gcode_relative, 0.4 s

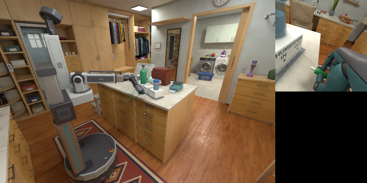R 623 -286 938, 32 -4 -94, -15 -99 0, 0, tips 19 37 105, 19 59 104, 7 33 70, -8 29 64, -17 31 56. Base. Camera -150 -1196 1475, 56 73 -39, 79 -62 -3

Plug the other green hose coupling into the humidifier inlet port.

G91 G1 X-0.6 Y-1.8 Z-5.9 A0.0 B-0.3 C-0.3 S0.0
M100 (thumb) -2.9 -11.9 10.9
M100 (index) -3.3 11.5 12.2
M100 (middle) 0.0 -0.6 -1.5
M100 (ring) 0.2 -0.7 -1.2
M100 (little) -0.4 0.0 -2.2
